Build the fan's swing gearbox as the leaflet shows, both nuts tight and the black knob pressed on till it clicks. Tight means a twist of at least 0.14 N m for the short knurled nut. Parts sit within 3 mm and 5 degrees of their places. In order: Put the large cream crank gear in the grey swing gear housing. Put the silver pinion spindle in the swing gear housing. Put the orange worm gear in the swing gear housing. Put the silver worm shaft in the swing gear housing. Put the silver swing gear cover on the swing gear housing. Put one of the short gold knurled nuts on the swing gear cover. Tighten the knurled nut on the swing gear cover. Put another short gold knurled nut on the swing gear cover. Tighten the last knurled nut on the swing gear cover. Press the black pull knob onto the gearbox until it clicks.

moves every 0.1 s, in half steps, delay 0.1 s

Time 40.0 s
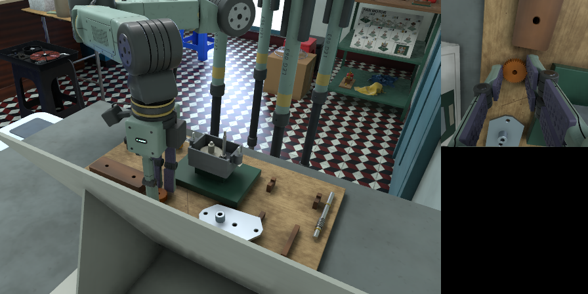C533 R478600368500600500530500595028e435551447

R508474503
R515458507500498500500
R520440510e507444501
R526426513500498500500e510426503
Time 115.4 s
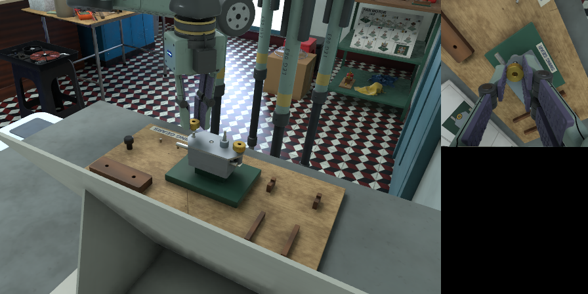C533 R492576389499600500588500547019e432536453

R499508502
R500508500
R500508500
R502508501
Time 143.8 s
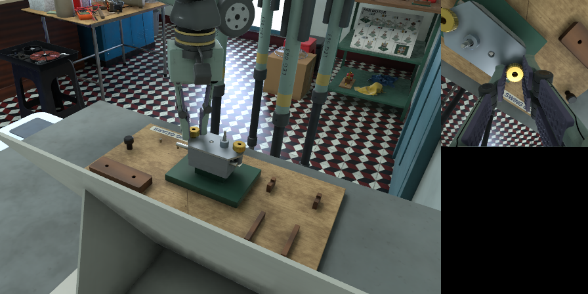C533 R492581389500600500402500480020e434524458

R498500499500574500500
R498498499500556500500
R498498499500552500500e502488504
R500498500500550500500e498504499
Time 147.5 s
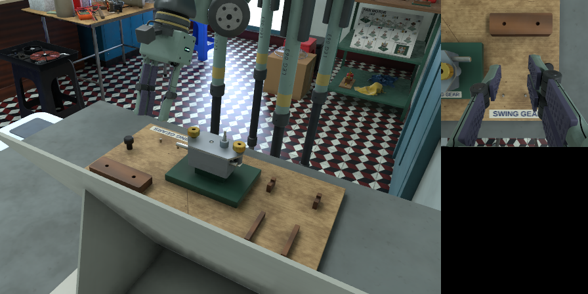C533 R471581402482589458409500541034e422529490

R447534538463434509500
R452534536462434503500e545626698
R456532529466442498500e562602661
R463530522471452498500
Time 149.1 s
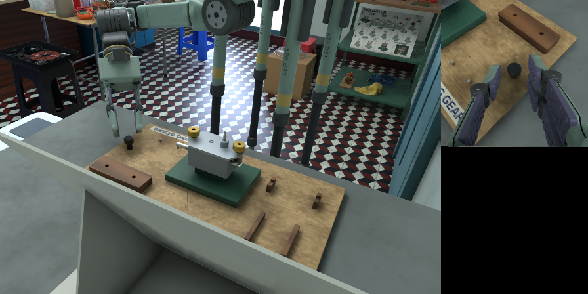C533 R456595411522563425404500472034e433574545

R504518488
R502512491
R502506494
hold
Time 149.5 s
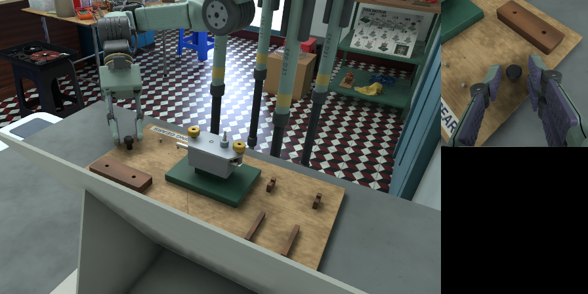C533 R456599408522563425404500472034e431575543

hold
R500500500500500500466
hold
hold
hold
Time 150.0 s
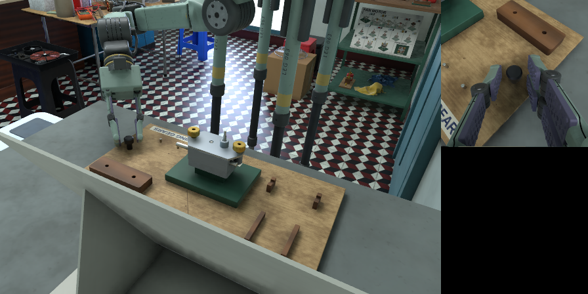C533 R456599408522563425404500472030e431575542

hold
hold
hold
hold
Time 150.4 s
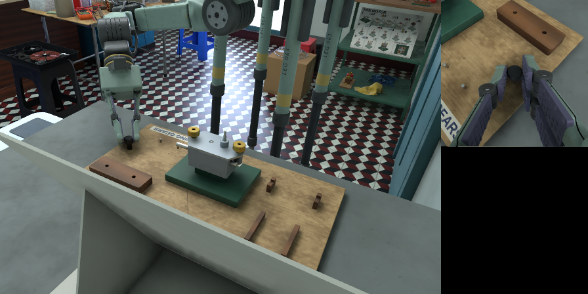C533 R456599408522563425404500472019e431575542

R500496500
R500492500
R500486500
R502484501
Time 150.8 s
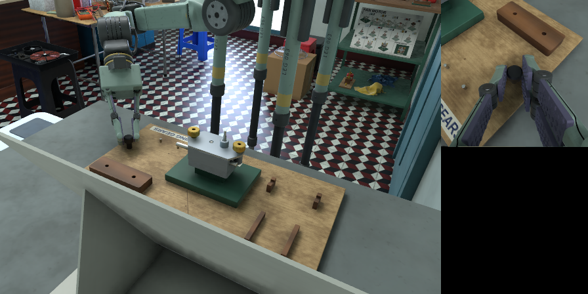C533 R456598408522563425404500472019e431575542

R508482496
R517480491
R534472483
R549460477
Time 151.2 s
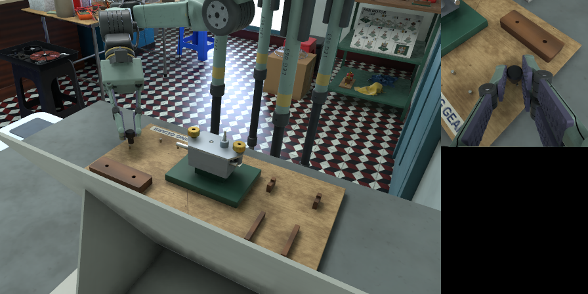C533 R458594407522563425404500472019e430572541

R565448470500502500500
R570442466
R574438464
R575436463
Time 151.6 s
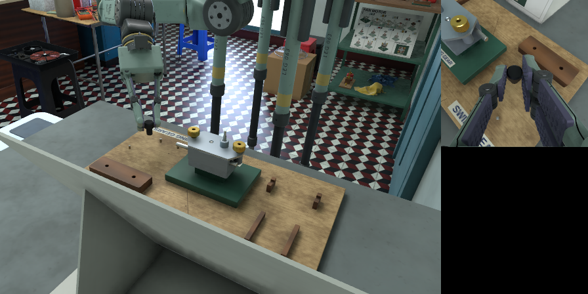C533 R469586402521563426404500473019e423564529

R575440463
R578446462498502499500
R579460461
R581472462
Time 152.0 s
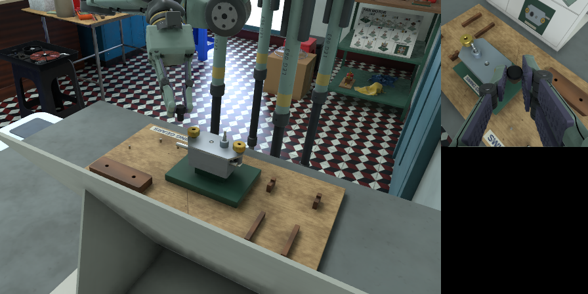C533 R487571394521563425404500473019e418551508

R573490466
R561502471
R539508480499502502500
R521508489
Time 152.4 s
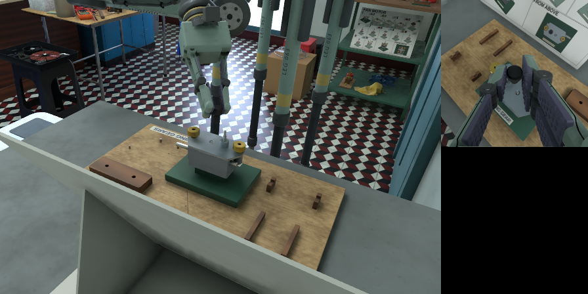C533 R502568386520563425404500474019e419543487

R510506497500500500500
hold
hold
hold
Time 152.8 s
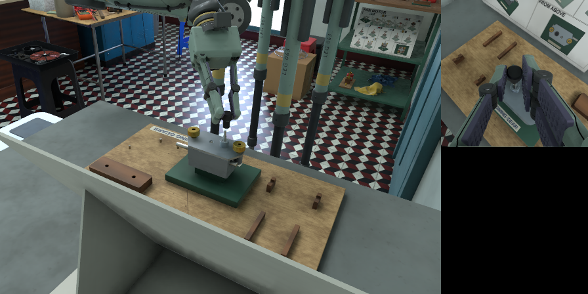C533 R505570385520563425403500474019e420542483

hold
R498504499
R498508499
R498510499
R500510500
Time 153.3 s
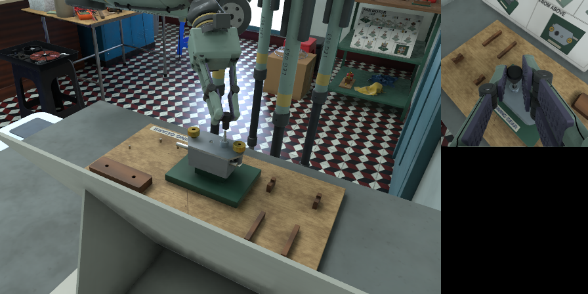C533 R505570385520563425403500474019e420543483

R500510500
R500510500
R500510500e500496503
R500508500e502496501
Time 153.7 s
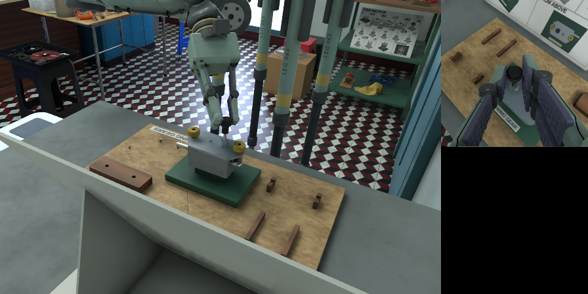C533 R505572385520563425403500474019e420544483

R500504500
R500502500
hold
hold
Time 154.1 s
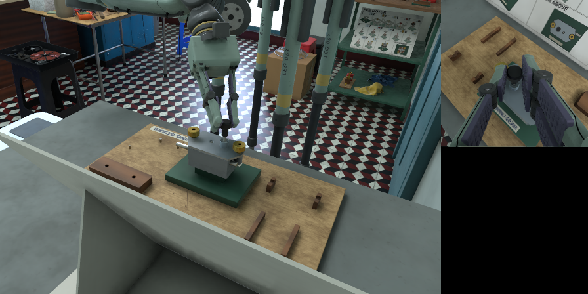C533 R505574385520563425403500474019e420544483

R500506500
R501512498
R501516498
R500518497
R500518497
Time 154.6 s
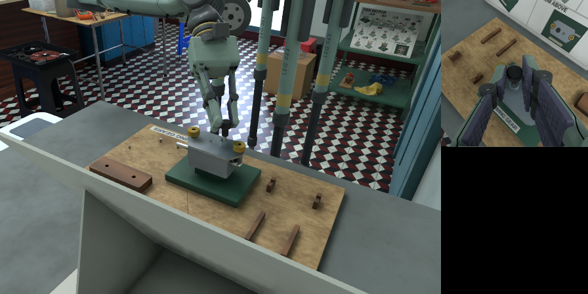C533 R505574385520562424403499474019e420545483

hold
R501510498
R500504500
R500502500
hold
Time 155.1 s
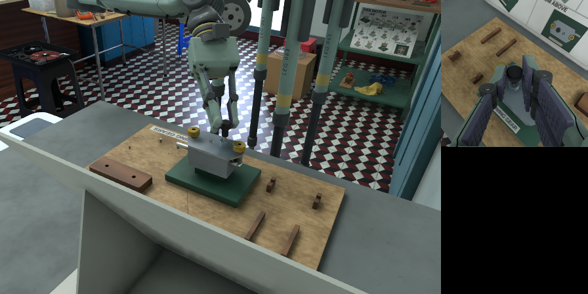C533 R505574385520562424403499474019e420545484

hold
R501502498502500501511
hold
hold
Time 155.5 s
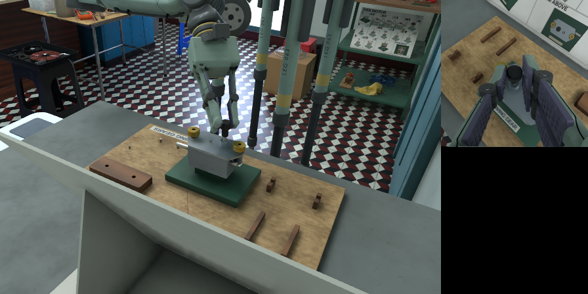C533 R505574385520563425403499474021e420544483

hold
hold
hold
R499494504500500500515
R497486510
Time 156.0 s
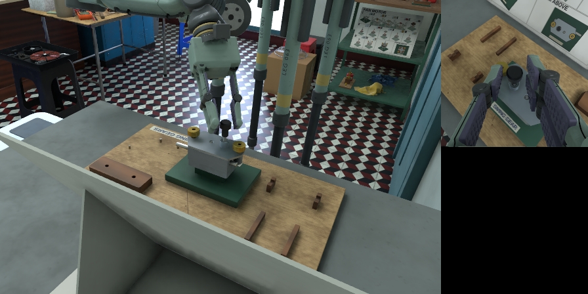C533 R505574385519563425403499474030e420544483

R495472519
R492454529
R489436540
R487424546
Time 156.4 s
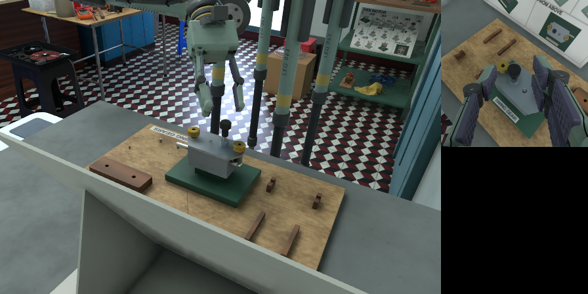C533 R504566390519563425403499474045e420541487

R487420549
R488426544
R491442534
R494464521
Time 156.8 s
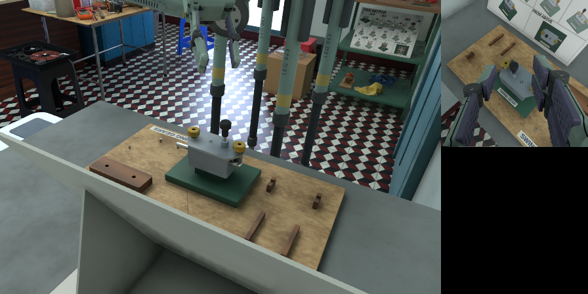C533 R501550399519563425403499474045e420536498

R497480510
R499492504
hold
hold
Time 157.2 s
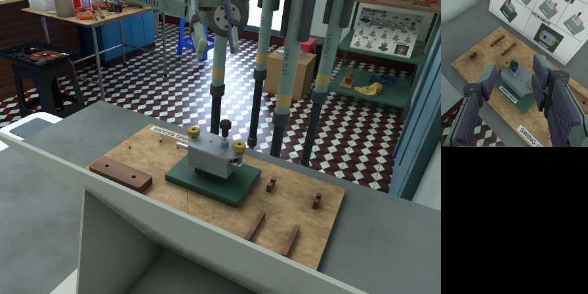C533 R501547402519563425403499474045e420534500

hold
hold
hold
hold
